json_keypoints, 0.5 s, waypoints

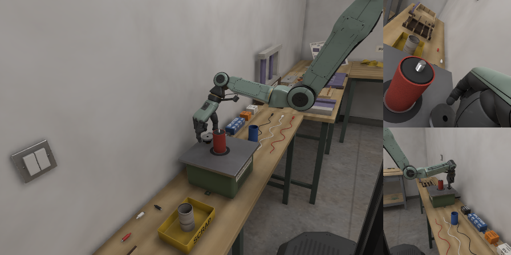R 614 131 967, 0 0 -100, 38 93 0, 43, tips 19 14 149, 20 99 150, 8 53 90, -13 48 80. Camera 82 964 1507, 53 -72 -44, -83 -55 -9
{"arm": {"points": [613.8, 131.0, 1087.2, 602.0, 102.1, 967.2, 625.5, 160.1, 967.2], "thumb": [19.5, 14.2, 148.8], "index": [19.6, 99.2, 150.1], "middle": [7.7, 52.5, 89.6], "ring": [-13.3, 48.2, 80.3]}}

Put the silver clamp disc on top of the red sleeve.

{"arm": {"points": [613.8, 131.0, 1087.2, 607.3, 115.3, 967.2, 620.1, 146.9, 967.2], "thumb": [20.4, 33.8, 147.0], "index": [21.6, 78.6, 148.2], "middle": [7.8, 52.5, 85.5], "ring": [-13.3, 48.2, 75.7]}}
